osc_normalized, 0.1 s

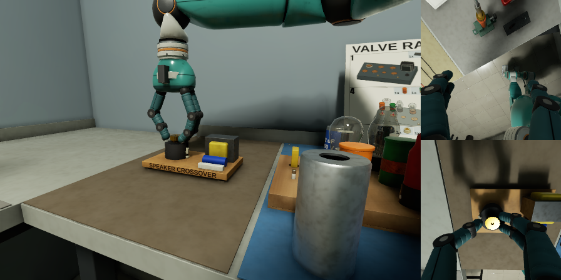R 567 -235 66, 1 1 -100, -81 -58 -1, 27, tips 0 -23 145, 12 22 147, -12 22 147. L 342 360 293, 0 0 -100, 0 -100 0, 126, tips 0 75 145, 12 -74 147, -12 -74 147. Base. Head -34 12. Camera 168 -53 145, 81 -55 -21, -57 -82 0

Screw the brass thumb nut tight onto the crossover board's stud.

[0.002, -0.002, -0.001, 0.000, 0.000, -0.028, 0.70, 0.000, 0.013, 0.000, 0.000, -0.019, 0.000, 0.000, -0.016, 0.000, 0.000, 0.000, 0.000, 0.000, 0.000, 0.000, -1.00, 0.000, 0.000, 0.000, 0.000, 0.000, 0.000, 0.000, 0.000, 0.000, 0.000, 0.000, 0.000, 0.000, 0.000]
